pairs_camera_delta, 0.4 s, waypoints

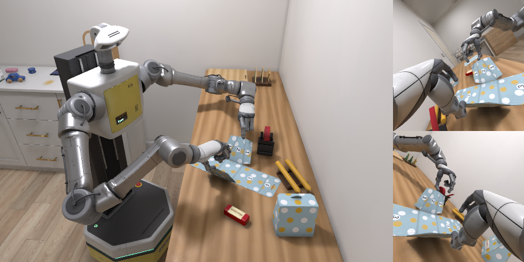R 92 115 1095, 45 59 68, 75 -66 7, 36, tips 14 16 127, 16 89 129, 7 47 80, -11 44 71. L 198 22 1231, -3 100 7, 9 -7 99, 37, tips 13 -15 128, 16 -88 129, 7 -47 80, -11 -44 72. Base. Camera 1643, -1 -83 -55

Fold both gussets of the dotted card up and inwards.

R: position x=-8 y=+17 z=-5 rotation rx=+0.2 ry=+0.1 rz=-0.2 grip=+1 thumb thumb_x=+0 thumb_y=-1 thumb_z=+1 middle middle_x=+0 middle_y=+0 middle_z=+0 ring ring_x=+0 ring_y=+0 ring_z=+0 | L: position x=+9 y=+3 z=+18 rotation rx=-0.3 ry=-0.1 rz=+0.1 grip=-1 thumb thumb_x=+1 thumb_y=+0 thumb_z=+0 index index_x=+0 index_y=+0 index_z=+0 middle middle_x=+0 middle_y=+0 middle_z=+0 ring ring_x=+0 ring_y=+0 ring_z=+0 | base forward=+0 left=+0 turn_left=+0.0
